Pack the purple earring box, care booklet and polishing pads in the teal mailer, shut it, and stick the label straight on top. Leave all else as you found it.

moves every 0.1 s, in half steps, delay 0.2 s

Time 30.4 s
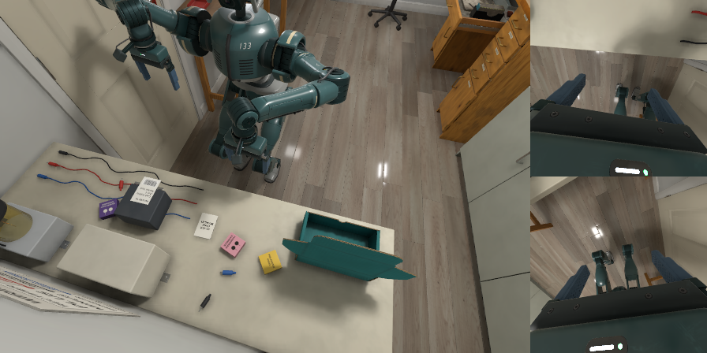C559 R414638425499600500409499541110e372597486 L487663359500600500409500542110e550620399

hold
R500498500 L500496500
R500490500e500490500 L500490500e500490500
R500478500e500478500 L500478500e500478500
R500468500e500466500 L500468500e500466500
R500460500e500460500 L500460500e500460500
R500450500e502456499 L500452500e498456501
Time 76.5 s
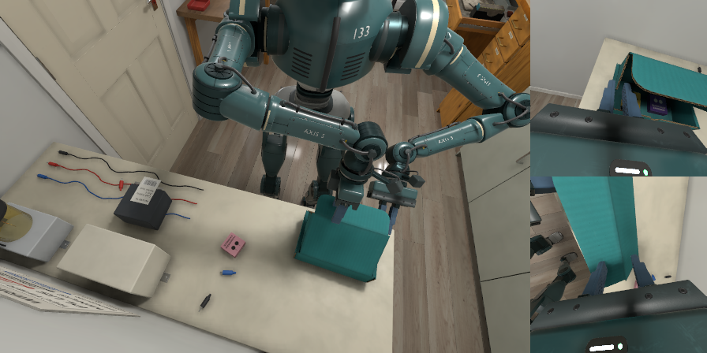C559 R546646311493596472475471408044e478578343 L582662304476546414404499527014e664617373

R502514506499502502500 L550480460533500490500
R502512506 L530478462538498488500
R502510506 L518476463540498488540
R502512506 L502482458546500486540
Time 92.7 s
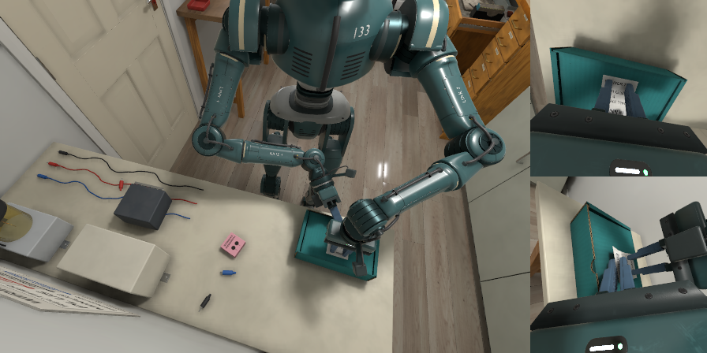C559 R558671308540541418485415450007e462637362 L552674294498600493405500531023e618612334

R499502496
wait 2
R503494511
R507488529
R505478543e498500499
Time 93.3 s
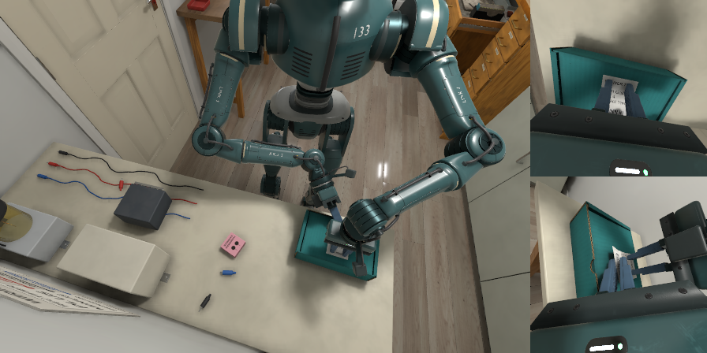C559 R558671308540541418485415450007e462637362 L552674294498600493405500531023e618612334

R494472544500500500540 L500510500e499496498
R472462540500500500540 L500500500
R455456537502500499540 L502488506
R446450535500500500540 L508486525
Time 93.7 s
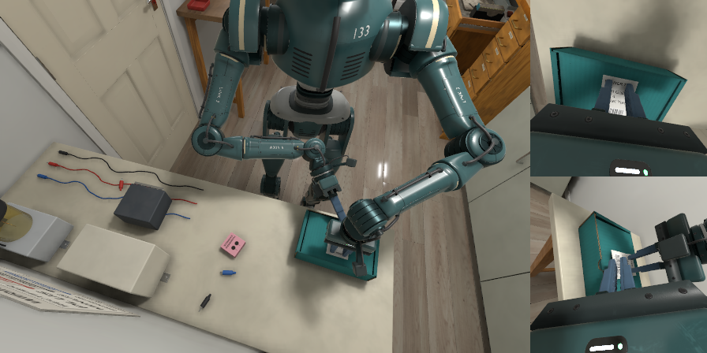C559 R558667316540541418485415450012e461637362 L552674294498600493405500531023e618612334

R445450538500500500540 L515494542
R446450535500500500540 L514512538
R451454532500500500540e452472513 L506522519
R461466522500500500540 L499518504
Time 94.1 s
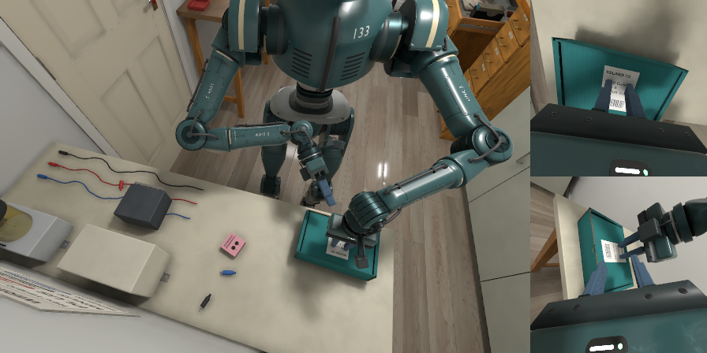C559 R547657324540542418485415449048e450634365 L553673299498600493405500531024e622611335

R473478514500500500540 L500512500
R487490506500502500535
L500510500
R501500498500500500500 L501500502
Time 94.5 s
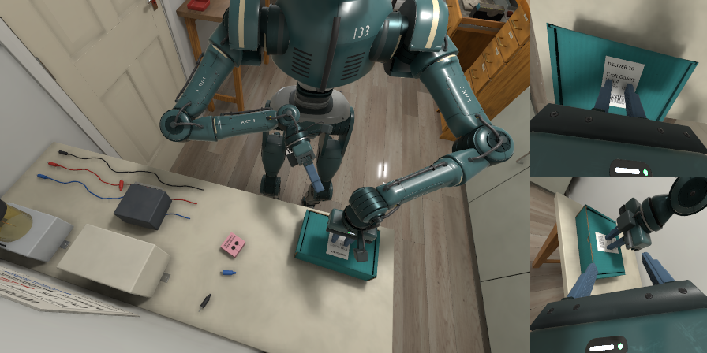C559 R539649330540542419485415449084e441629368 L554675301498600493405500531024e623612336

L502488506
L508486525
L515494542
L514512538
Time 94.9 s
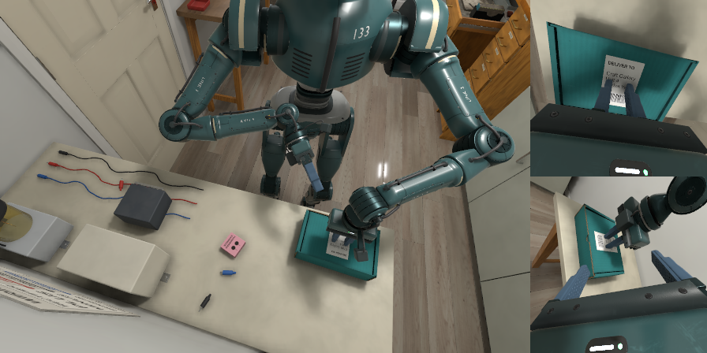C559 R538649329540542418485415449110e441629368 L554674302498600494405500531024e624612336

L508522519
L501518504
L500510500
R500502500 L500512500
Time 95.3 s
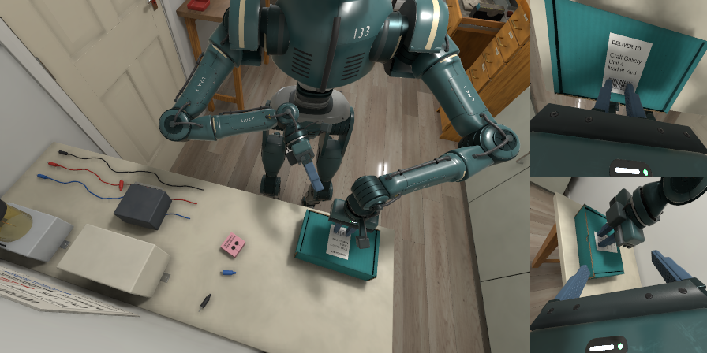C559 R538648330540542418485415449110e441629368 L557675308498600493405500531024e628613338

hold
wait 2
L500494500
L501472498500500500540e503480495
L507440488500500500540
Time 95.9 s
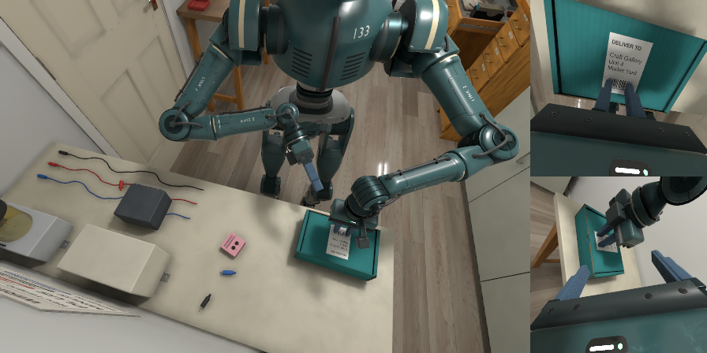C559 R538649330540542418485415449110e441629368 L557675308498600493405500531024e628613338

L513416479500500500540
L519408471500500500540
L522410468500500500540
L522414468500500500540
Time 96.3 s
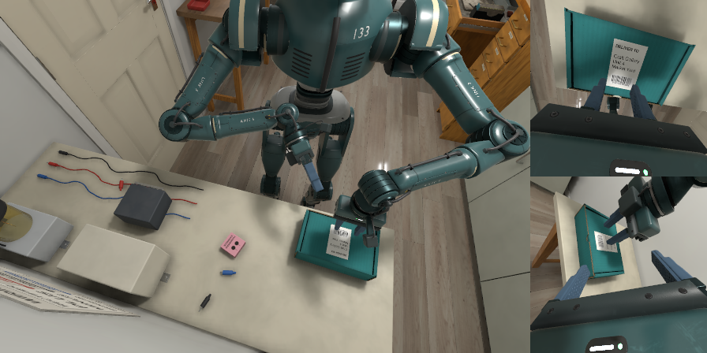C559 R538649330540542418485415449110e441629368 L558664306498600493405500531047e629607337

L520424471500500500540
L514446479500500500536
L509466487
L505484494
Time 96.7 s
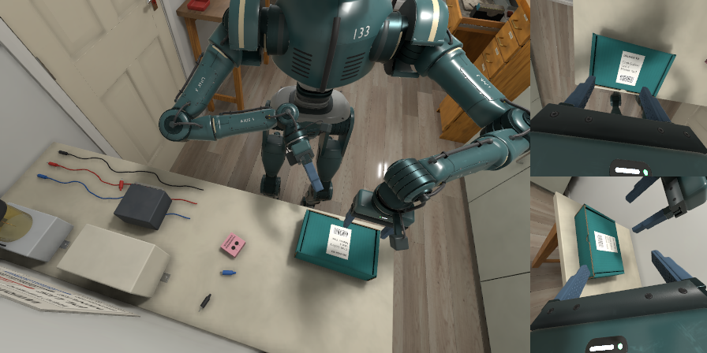C559 R538649330540542418485415449110e441629368 L563646300498600493405500531083e631599336

hold
hold
hold
hold
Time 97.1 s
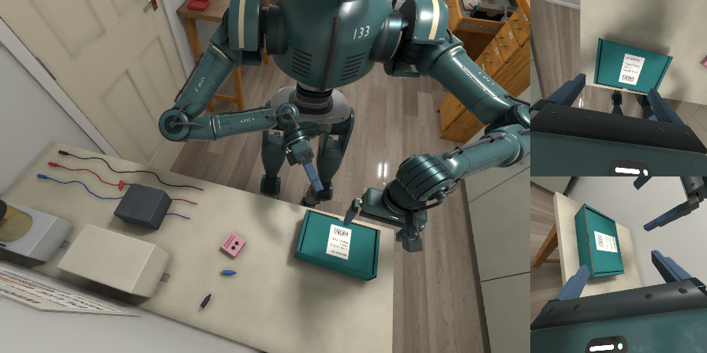C559 R538649330540542418485415449110e441629368 L564641298498600493405500531110e631597336

hold
L498502499
hold
hold
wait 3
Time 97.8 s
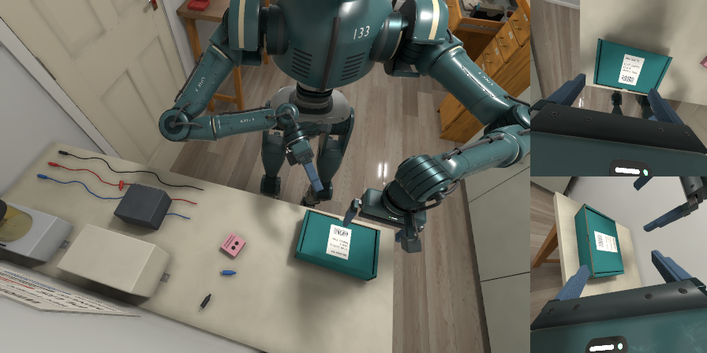C559 R538649330540542418485415449110e441629368 L564642298498600493405500531110e631597336

hold
hold
hold
hold
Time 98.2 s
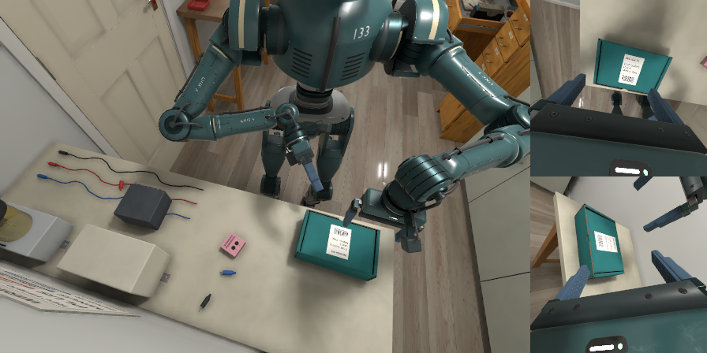C559 R538649330540542418485415449110e441629368 L564642298498600493405500531110e631597336

hold
hold
hold
hold
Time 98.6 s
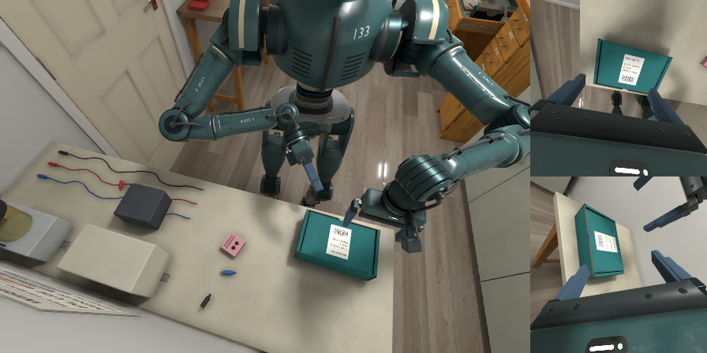C559 R538649330540542418485415449110e441629368 L564642298498600493405500531110e631597336

done
